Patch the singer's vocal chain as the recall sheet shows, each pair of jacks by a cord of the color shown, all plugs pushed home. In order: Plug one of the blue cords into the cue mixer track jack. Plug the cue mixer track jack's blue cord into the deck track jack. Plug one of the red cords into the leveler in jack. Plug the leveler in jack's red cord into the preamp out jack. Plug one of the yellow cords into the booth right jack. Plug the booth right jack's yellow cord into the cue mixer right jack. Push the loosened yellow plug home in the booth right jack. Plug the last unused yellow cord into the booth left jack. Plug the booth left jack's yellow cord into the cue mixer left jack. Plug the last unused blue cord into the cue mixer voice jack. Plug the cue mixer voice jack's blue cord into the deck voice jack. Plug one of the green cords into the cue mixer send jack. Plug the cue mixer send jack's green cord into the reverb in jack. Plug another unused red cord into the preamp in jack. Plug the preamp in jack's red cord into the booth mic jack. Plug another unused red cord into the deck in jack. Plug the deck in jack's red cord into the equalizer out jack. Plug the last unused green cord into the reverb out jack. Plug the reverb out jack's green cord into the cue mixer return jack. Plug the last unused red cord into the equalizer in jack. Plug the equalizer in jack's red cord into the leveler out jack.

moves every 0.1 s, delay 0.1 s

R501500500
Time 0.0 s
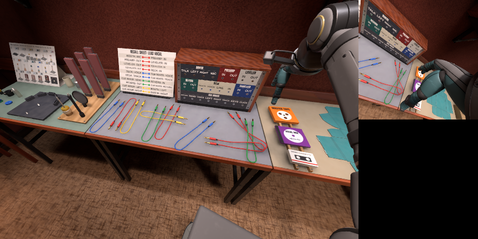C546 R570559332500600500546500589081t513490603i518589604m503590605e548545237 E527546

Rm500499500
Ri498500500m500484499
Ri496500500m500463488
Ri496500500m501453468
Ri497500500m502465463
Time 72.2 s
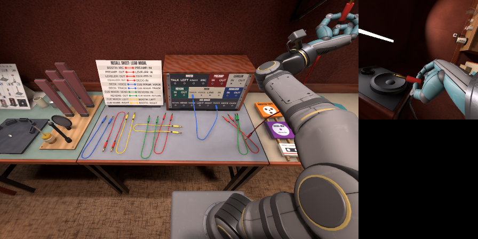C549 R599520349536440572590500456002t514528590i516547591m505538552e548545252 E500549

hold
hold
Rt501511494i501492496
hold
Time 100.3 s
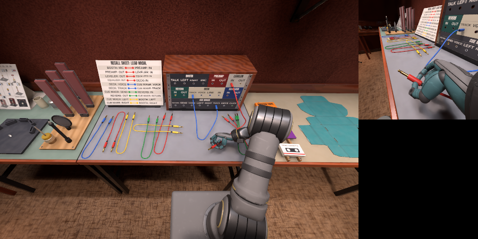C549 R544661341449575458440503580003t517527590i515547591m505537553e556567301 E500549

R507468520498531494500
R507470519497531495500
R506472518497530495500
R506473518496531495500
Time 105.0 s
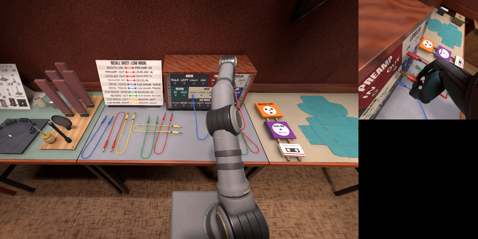C549 R561621405469588535594534496003t516527590i515547592m505537553e531577311 E500549

R500499506
R500499506
R500499506
hold
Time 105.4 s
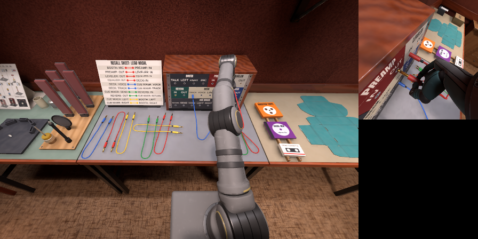C549 R561621407469589535594534496003t516527590i515547592m505537553e533580313 E500549

R501500503501501500500
R501499501504502500500
R501500500509504500500
R500499499515506500500t501505499i501494496
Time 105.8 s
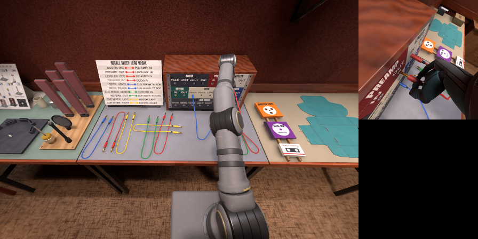C549 R561621408470588536594534496003t516527590i515547592m505537553e534582314 E500549

R500500499518507500500
R500500498518507500500
R501500498515505500500
R501500499510504500500
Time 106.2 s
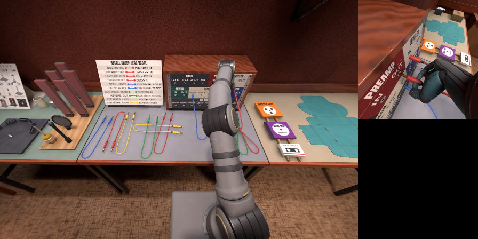C549 R561621409472580553594535495003t516527591i515547591m505537553e526573308 E500549

hold
hold
hold
hold
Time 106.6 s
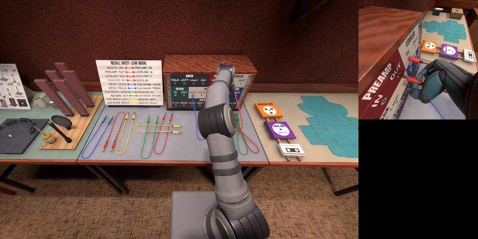C549 R561621409474575561593536495003t515527591i515547591m505537553e523571305 E500549

Rt501508497i501493496m500500501
Rt502511495i502491494
Ri502490494
R501499502
R501500505m500500499
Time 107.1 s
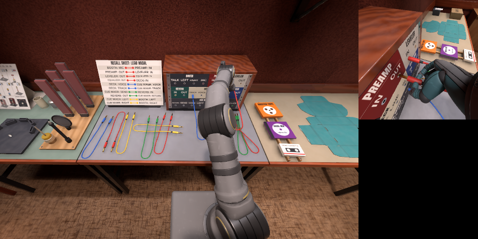C549 R561621409474575560593535495002t516528590i517547591m505537553e523571305 E500549

R501500509
R501500512
R500499515t502513494i501487492
R500499519t503515493i501486491
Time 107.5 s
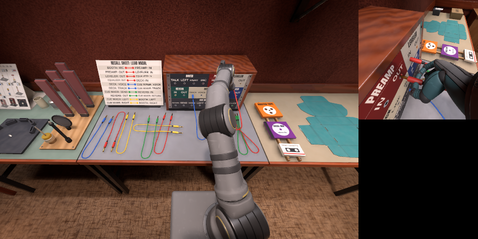C549 R561621411475576560593535495002t514528590i517547592m505537552e524573308 E500549

R501500520t504516491i502484489
R501500518t505518490i504483489
R501500519t504520488i504482487
R501500515t505521487i505481486
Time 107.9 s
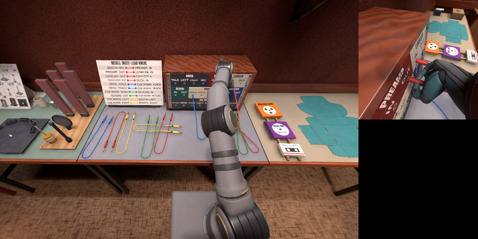C549 R561621416475576560593535495002t513528590i516547591m505537552e527577311 E500549

R501500511
hold
hold
hold
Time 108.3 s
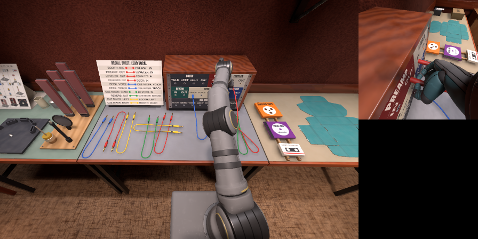C549 R561620418475576560593536494001t511529589i515547591m505537552e529580314 E500549

hold
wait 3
R502500506
R501500502
R501500500
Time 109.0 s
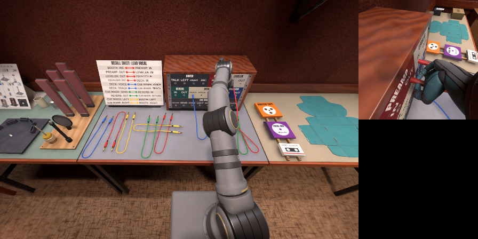C549 R561620418475576561593536494001t510529589i515547591m505537552e529580314 E500549

R501500498
R501500498
hold
R502500499
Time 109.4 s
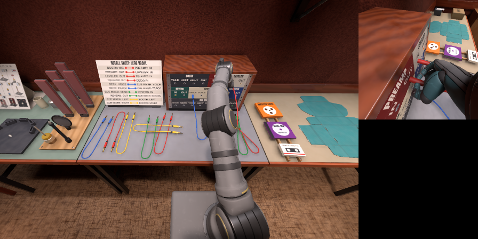C549 R561621416475575561593535495001t512529589i515547592m505537552e527578311 E500549

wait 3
Rt503516491i503485490
Rt501506497i501494497
Rt500499500i500501500
R501500500t500499500
Rt501499500i500502500
Rt501498500i500502500
Rt500495500i499507499m500500502
